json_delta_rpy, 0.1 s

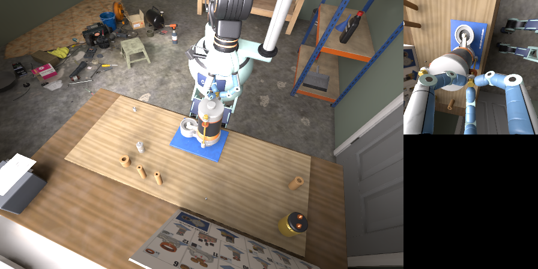R 343 105 1011, 13 0 -99, -91 39 -11, 17, tips 0 -17 133, 14 8 132, -14 8 133. Base. Camera 782 206 1438, -54 -17 -82, -36 93 4

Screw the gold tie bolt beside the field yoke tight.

{"arm": {"grip": 0.10, "thumb": {"thumb_x": 0.0, "thumb_y": 2.6, "thumb_z": -0.1}, "index": {"index_x": -1.7, "index_y": -1.4, "index_z": 0.0}, "middle": {"middle_x": 2.4, "middle_y": -1.5, "middle_z": 0.0}}}
